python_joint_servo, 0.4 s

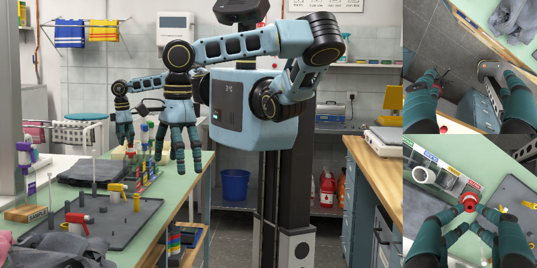R joints 75 114 -87 89 -85 84 67, 226 -650 217, -10 1 -100, 4 100 1, 15, tips 19 -15 131, 19 16 131, -19 7 128, -19 -9 128. L joints -14 126 15 105 -56 80 -69, 429 367 362, 0 0 -100, 0 -100 0, 112, tips 19 66 131, 19 -66 131, -19 -66 131, -19 66 131. Torso joints 838. Base. Camera 848 1353 599, -43 -89 -16, -90 43 2
right.servo_j([1.303, 1.995, -1.516, 1.557, -1.485, 1.473, 1.170])
right.gripper.move(0.015)
right.move_thumb(0.019, -0.015, 0.131)
right.move_index(0.019, 0.016, 0.131)
right.move_middle(-0.019, 0.007, 0.128)
right.move_ring(-0.019, -0.009, 0.128)
left.servo_j([-0.241, 2.202, 0.253, 1.828, -0.982, 1.391, -1.209])
left.gripper.move(0.112)
left.move_thumb(0.019, 0.066, 0.131)
left.move_index(0.019, -0.066, 0.131)
left.move_middle(-0.019, -0.066, 0.131)
left.move_ring(-0.019, 0.066, 0.131)
torso.move(0.838)
base.move(0.000, 0.000, 0.000)

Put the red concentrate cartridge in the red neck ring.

right.servo_j([1.295, 1.983, -1.544, 1.542, -1.477, 1.443, 1.205])
right.gripper.move(0.000)
right.move_thumb(0.019, -0.011, 0.130)
right.move_index(0.019, 0.011, 0.129)
right.move_middle(-0.019, 0.010, 0.129)
right.move_ring(-0.019, -0.011, 0.129)
